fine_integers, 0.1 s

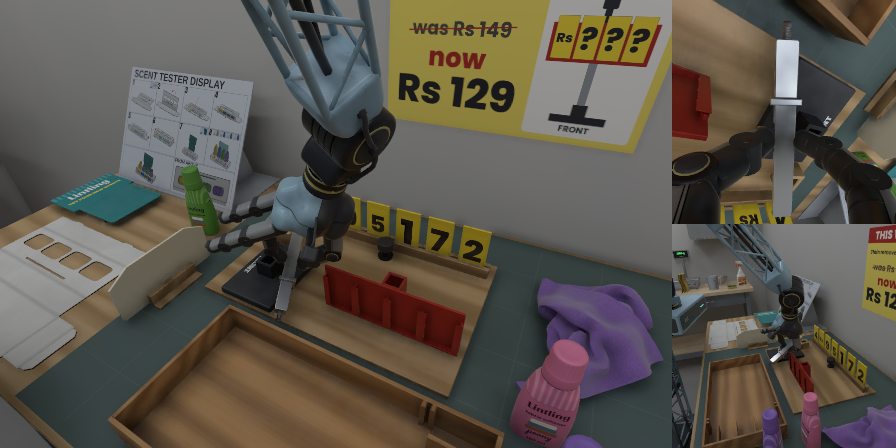R 571 -93 933, -6 43 -90, -61 70 37, 15, tips 0 -20 176, 30 124 157, 0 19 178, -30 124 158. Camera 262 -505 1349, 58 58 -57, 68 -73 -5
57131,-9319,93324,-9798,28146,6615,1544,0,-2022,17635,3034,12434,15738,0,1852,17807,-3034,12411,15759

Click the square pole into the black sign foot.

57205,-9178,94687,-8421,29416,5964,44,0,78,16635,3034,11534,16538,0,-1248,16307,-3034,11511,16559
